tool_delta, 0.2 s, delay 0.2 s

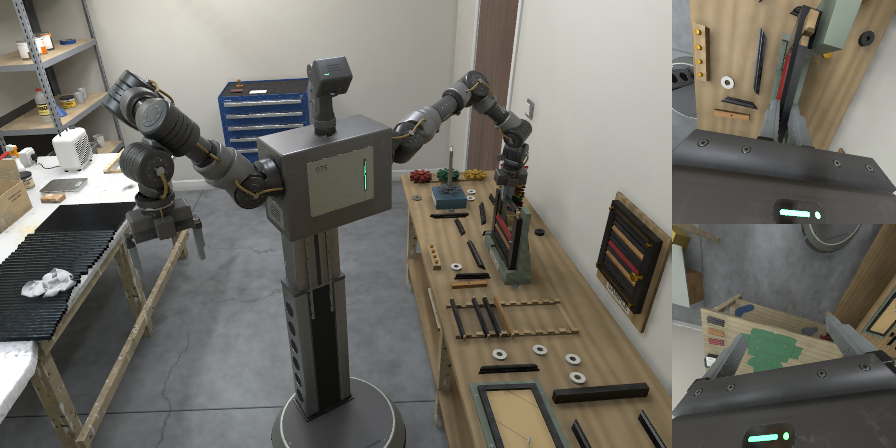R -354 550 843, 0 100 0, 86 0 50, 110. L 620 928 1783, 0 99 15, 100 0 1, 13. Base. Camera 2001, -2 49 87, 100 5 0

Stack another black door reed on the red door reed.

R500500500 L499500517500502500487 B500500500
